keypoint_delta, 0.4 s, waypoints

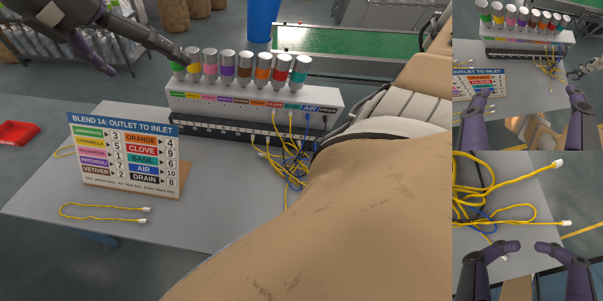R 392 603 304, -14 97 -18, 77 0 -63, 20, tips 0 -19 130, 0 18 131. L -135 150 288, 33 81 48, 94 -25 -22, 126, tips 0 75 146, 0 -74 147. Base. Head -45 52. Camera 704, 0 79 61, 100 0 0

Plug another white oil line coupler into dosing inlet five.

R518548512510500482522500502i500500500 L500500499500499501500500500 B500500500
